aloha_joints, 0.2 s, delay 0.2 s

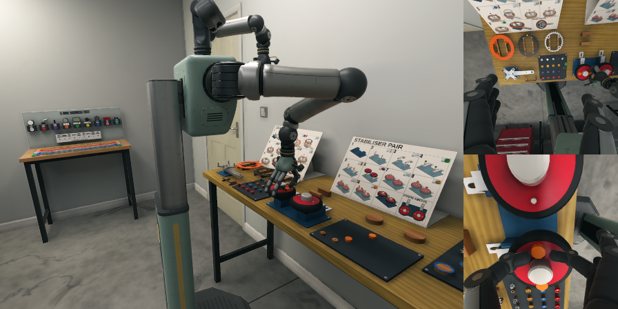R joints 88 31 -116 126 -68 -17 -7, 356 -127 88, 0 1 -100, -99 -16 0, 26, tips 0 -24 129, 23 88 139, 0 20 131, -23 90 139. L joints -19 146 51 110 -82 54 -120, 431 225 528, 0 0 -100, 0 -100 0, 126, tips 0 76 145, 23 -74 147, 0 -74 147, -23 -74 147. Torso joints 870. Base. Camera -208 -980 495, 34 91 -24, 93 -36 -3
[-0.335, 2.556, 0.889, 1.920, -1.427, 0.939, -2.097, 1.00, 0.000, 0.076, 0.145, 0.023, -0.074, 0.147, 0.000, -0.074, 0.147, -0.023, -0.074, 0.147, 1.543, 0.542, -2.024, 2.196, -1.183, -0.293, -0.126, 0.21, 0.000, -0.024, 0.129, 0.023, 0.088, 0.139, 0.000, 0.020, 0.131, -0.023, 0.090, 0.139, 0.870, 0.000, 0.000, 0.000]

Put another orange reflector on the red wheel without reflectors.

[-0.335, 2.556, 0.889, 1.921, -1.427, 0.939, -2.097, 1.00, 0.000, 0.076, 0.145, 0.023, -0.074, 0.147, 0.000, -0.074, 0.147, -0.023, -0.074, 0.147, 1.542, 0.547, -2.026, 2.196, -1.181, -0.294, -0.132, 0.25, 0.000, -0.026, 0.129, 0.023, 0.102, 0.129, 0.000, 0.023, 0.131, -0.023, 0.102, 0.130, 0.870, 0.000, 0.000, 0.000]
